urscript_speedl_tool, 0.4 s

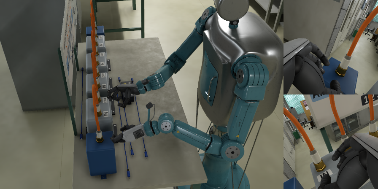R -137 969 1120, -56 48 -68, -79 -6 61, 23, tips 17 21 107, 17 73 107, 7 44 72. L -115 987 954, -71 49 52, 60 3 80, 22, tips 16 -21 106, 16 -73 107, 6 -43 73. Base. Camera 1204, 0 63 78, 100 1 0

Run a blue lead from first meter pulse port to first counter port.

speedl(in_tool([-0.007, -0.015, -0.014, 0.00, 0.00, 0.00]), a=5) # right
rq_move(195) # right
set_thumb([0.000, 0.000, 0.000]) # right
set_index([0.000, 0.000, 0.000]) # right
set_middle([0.000, -0.001, 0.002]) # right
speedl(in_tool([-0.007, 0.015, -0.012, 0.00, 0.00, 0.00]), a=5) # left
rq_move(198) # left
set_thumb([0.000, 0.000, 0.000]) # left
set_index([0.000, 0.000, 0.000]) # left
set_middle([0.000, 0.000, 0.000]) # left
set_base([0.000, 0.000, 0.000])
